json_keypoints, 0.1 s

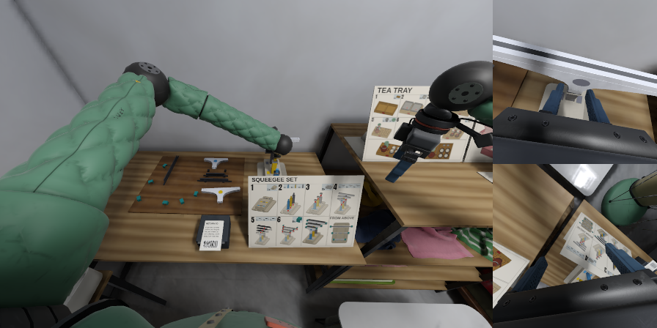R 522 -376 383, 0 1 -100, -82 58 0, 110. L 858 -68 148, 71 7 -71, 9 -100 0, 41. Base. Camera 146 3 701, 73 8 -68, 11 -99 0
{"right": {"points": [522.3, -376.2, 502.9, 575.4, -413.0, 382.7, 469.1, -338.1, 383.1]}, "left": {"points": [773.1, -75.5, 232.3, 860.5, -98.1, 147.6, 854.9, -36.9, 147.7]}, "base": [0.0, 0.0, 0.000]}

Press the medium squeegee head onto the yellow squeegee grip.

{"right": {"points": [521.9, -376.2, 503.0, 575.1, -413.0, 382.8, 468.8, -338.1, 383.2]}, "left": {"points": [771.1, -75.8, 233.7, 858.5, -98.4, 148.9, 852.9, -37.2, 149.1]}, "base": [0.1, 0.0, 0.000]}
